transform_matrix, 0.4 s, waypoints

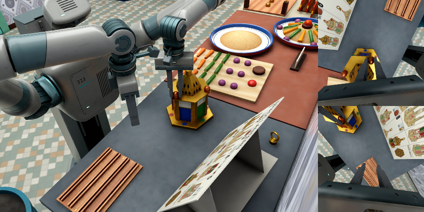R 467 -97 240, 0 0 -100, 82 -58 0, 42. L 434 141 152, 0 -1 -100, -83 -56 0, 22. Base. Camera 939 -449 794, -53 52 -67, 75 66 -8
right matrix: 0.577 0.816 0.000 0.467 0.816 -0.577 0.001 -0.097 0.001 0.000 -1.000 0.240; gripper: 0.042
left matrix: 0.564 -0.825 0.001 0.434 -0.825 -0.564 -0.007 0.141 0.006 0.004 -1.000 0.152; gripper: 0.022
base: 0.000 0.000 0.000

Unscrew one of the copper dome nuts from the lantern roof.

right matrix: 0.574 0.819 0.000 0.467 0.819 -0.574 -0.002 -0.096 -0.001 0.001 -1.000 0.240
left matrix: 0.224 -0.975 -0.003 0.434 -0.975 -0.224 -0.008 0.141 0.007 0.005 -1.000 0.152; gripper: 0.037
